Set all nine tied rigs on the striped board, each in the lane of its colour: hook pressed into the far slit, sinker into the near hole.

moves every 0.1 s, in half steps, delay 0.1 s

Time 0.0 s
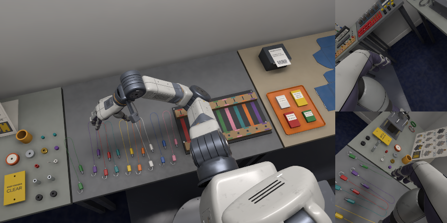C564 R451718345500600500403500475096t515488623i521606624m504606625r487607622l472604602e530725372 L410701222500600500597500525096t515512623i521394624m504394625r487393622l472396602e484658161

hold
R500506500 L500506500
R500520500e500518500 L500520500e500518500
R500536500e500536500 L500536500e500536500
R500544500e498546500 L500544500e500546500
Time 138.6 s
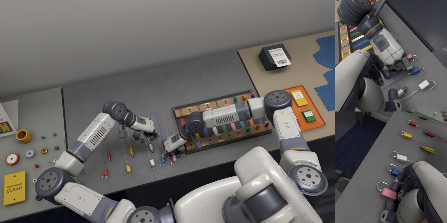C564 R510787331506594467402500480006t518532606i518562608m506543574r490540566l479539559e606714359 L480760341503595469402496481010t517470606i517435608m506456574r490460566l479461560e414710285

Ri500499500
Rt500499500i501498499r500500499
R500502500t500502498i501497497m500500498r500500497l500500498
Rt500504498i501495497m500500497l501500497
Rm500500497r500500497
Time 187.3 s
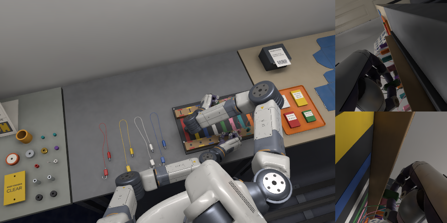C564 R566774395590538522477498597003t516534605i518559608m507545563r490543556l478542550e590700361 L574773357510534594401503510001t517465607i518443609m507455563r490457556l478459551e466752293

L501520506
R504526501 L501522506
Lt505475482i506525479
R506524499 L499524508
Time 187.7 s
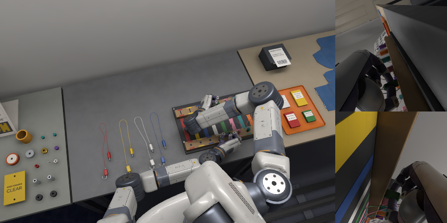C564 R566775395590539522477497597003t514535605i518560608m507545563r490543556l478542550e590700360 L574774357511533594401503510000t516464606i518443609m507455563r490457556l478459551e467752292

hold
hold
hold
R504522499t504512494i503486493 L499520508498498502500t503486492i503514491
R504518499t500499500i500499500 L499518508t501500500i500501500
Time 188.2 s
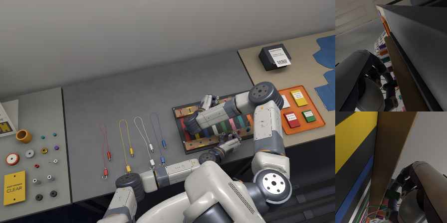C564 R566775395589539523477497597002t514535605i518560608m507545563r490543556l478542550e590700360 L574774357511533594401503510000t515464606i518443609m507455563r490457556l478459551e467753292

R506512499t500497501i499501500 L499512508t500502500i500498500
R506506499t500495502i498503499 L499504508t501504500i499496500
R504496499t501493501i499505499m500499503r500499502l500499501 L499494506t501508501i499491499m500501503r500501502l500501502
R500490498t502496500i499505499m500499506r500496504l500499503 L500488500t502508502i499492499m500502507r500500504l500501504
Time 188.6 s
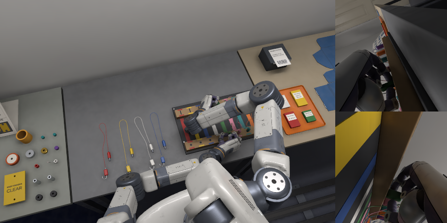C564 R566775395589539522476499597008t513531606i518563608m507545563r490543556l478542550e591700360 L574775357510534593400502510005t515468606i518439609m507455563r490457556l478459551e467753292

R490484497t503498500i499504500m500500506r500499505l500498506e491484505 L501482490t502502501i500496499m500502507r500501504l500501503
R483480496i500501500m500500506r500499503l500500504e489484506 L498478482t502498500i500500499m500500506l501501505
R477474495496498501500t502500500i500499500m500499505r499501504l500500502 L491468477496500499500i500502500m500500504r500503504
R479470495492494503500t501500500m499499504r499500504l500500502 L484458472492498499500m500500503r500502505l501501504
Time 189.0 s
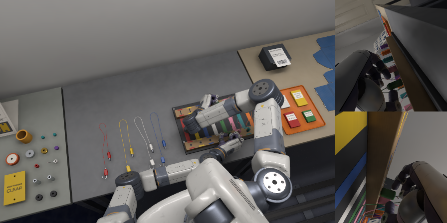C564 R564772394589539522476500597013t516528606i517567607m507544571r490541561l478540556e590698361 L573772355510534593400502510011t517471607i517434608m507457571r490458561l478461557e466753293

R485468496487488508500 L469452466488496500500i500501500r500502503l500500502
R491468495481484511500m500500501r500500502 L451452462482496498500r500500502
R491470493478480513500r500500502l501500502 L428458457475494497500e433482509
R489474489474478516500 L415466453471494498500
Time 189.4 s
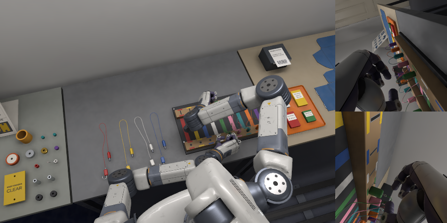C564 R561766393585546526467508594012t517528606i517566607m506543574r490541565l478540558e594692361 L566762348508544590400504507009t518470607i517435608m507457573r490460565l478461559e459750295

R484478484472476516500r500499501 L407472450469494498500
R479480479470474516500l500499501 L402474448469494498500
R472482473472474516500 L402476448469492498500m500500501
R468484472472476516500 L405476450469492498500
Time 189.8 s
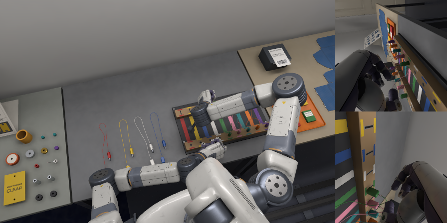C564 R557762390574560529450521584012t517528606i517566607m506543574r490540566l478539560e604685358 L547757337506561579400507502009t518470607i517435608m507457574r490460565l478461559e443747294

R466484468470476516500 L405476452467492498500
R463484467470474516500l501500500e528476484 L407478454467492498500
R461482465472474518500e522474487 L406482462467492498500e418462477
R459482463472476516500 L408486472469492498500
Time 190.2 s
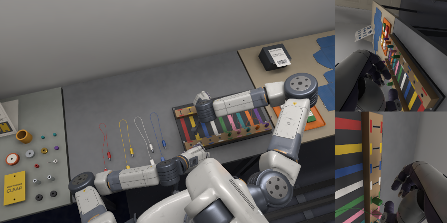C564 R549759383562573528433530568012t517528606i517566607m506543574r490540566l479539560e611680355 L528753327504576564400508496009t518470607i517435608m507457574r490460565l478461559e427743289

R455480462470476516500 L406492488469492498500
R452484458470474516500 L407502502467492498500
R450480458472474518500 L407506514467494498500
R448480456472476516500 L410510522469494498500
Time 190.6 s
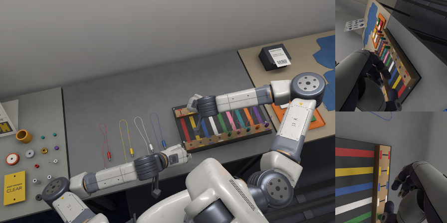C564 R540756375549585522419534549012t517528606i517566607m506543574r490540566l479539560e613677353 L509752324502588547401508489009t518470607i517435608m507457574r490460565l478461559e410733282

R443482453470476516500 L412512524469492498500
R439486450470474516500e483492508 L416510521469492498500
R437494448470474516500e477500511 L418510521469494498500
R434502446470476516500e470506516 L422510520469494498500
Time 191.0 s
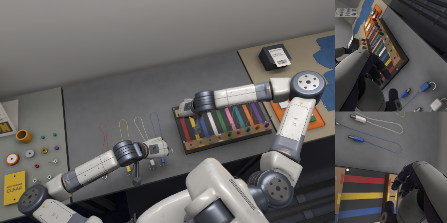C564 R528752364536593511409532526012t517528606i517566607m506543574r490540566l479539560e612675353 L492755328501596527402506483009t518470607i517435608m507457574r490460565l478461559e397722274

R434514444470476516500e466518519 L428510520469494498500
R430520441470474516500e458524522 L430508519469494498500
R427528439472474516500e453534522 L434510517469494498500
R425526439472476516500e446540521 L436510519469492498500
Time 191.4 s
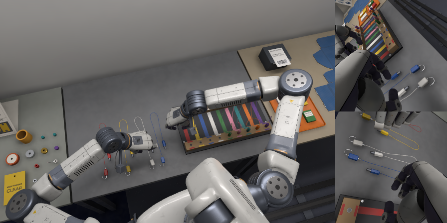C564 R513755352525597497403525504012t517528606i517566607m506543574r490540566l479539560e605678357 L477757331502600507403504478009t518470607i517435608m507457574r490460565l478461559e393716270

R423528438472476518500e444544520 L440510518469492498500
R425530437470476518500 L442510516467494498500
R432538440472476516500 L446508515469494498500
R441546447474478516500 L448508515471494498500
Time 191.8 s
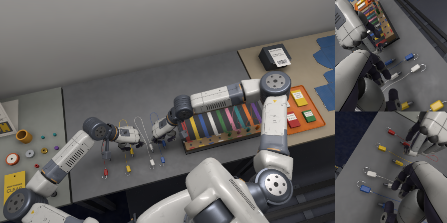C564 R498761339516597481402513483012t517528606i517566607m506543574r490540566l479539560e593687361 L465759333504599485404500472009t518470607i517435608m507457574r490460565l478461559e392714270

R456548457478480513500 L453506514478494499500
R471546467483486510500 L461506511484496500500
R483538478491492505500 L475504507490498499500
R492528487494496503500 L484504502494500501500
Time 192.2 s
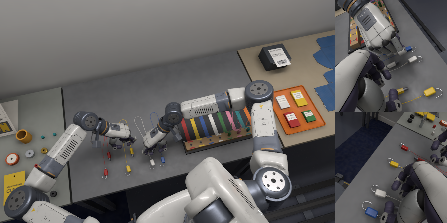C564 R489770330512594469405502470012t517528606i517566607m506543574r490540566l479539560e585701361 L456760336506596471405497469009t518470607i517435608m507457574r490460565l478461559e393714272

R497514492 L492502501
hold
hold
hold
R498504500500496500500
